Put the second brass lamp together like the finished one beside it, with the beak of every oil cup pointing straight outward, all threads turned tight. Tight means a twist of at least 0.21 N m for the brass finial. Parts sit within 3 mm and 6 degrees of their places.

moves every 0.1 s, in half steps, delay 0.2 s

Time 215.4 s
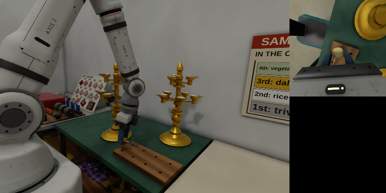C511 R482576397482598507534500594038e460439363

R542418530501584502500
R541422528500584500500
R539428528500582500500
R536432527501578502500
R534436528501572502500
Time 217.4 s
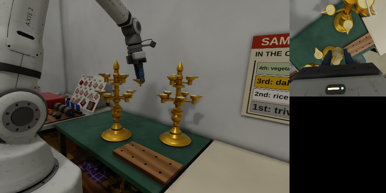C511 R498518432521598506530500405038e440431352

R467468561502574499500
R462472559502576499500
R456474554500580500500
R450480545501582502500
R446484531501584502500
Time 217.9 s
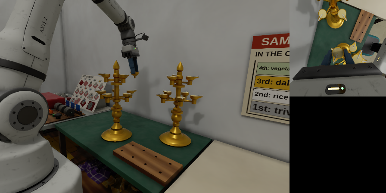C511 R489510447521598492465500406038e442435366

R442488517501582502500
R443496507501576502500
R450502498503566501500
R461508494503548501500
R474510493500530500500
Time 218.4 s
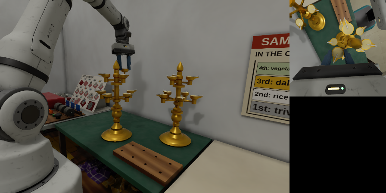C511 R475508453509598482412500452038e441439376

R489508497500516500500
R497502499
hold
hold
R500500500
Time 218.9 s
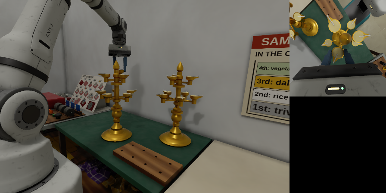C511 R470509452506598481404500471038e440439376

R500504500
R500508500
R500512500
R500512500
R500510500
R500510500
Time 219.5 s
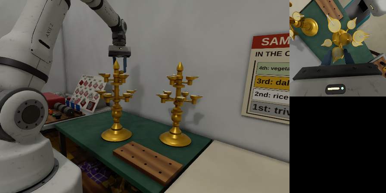C511 R470511452506598481404500471038e440439376

R500510500
R500510500
hold
R499502498500498500513
hold
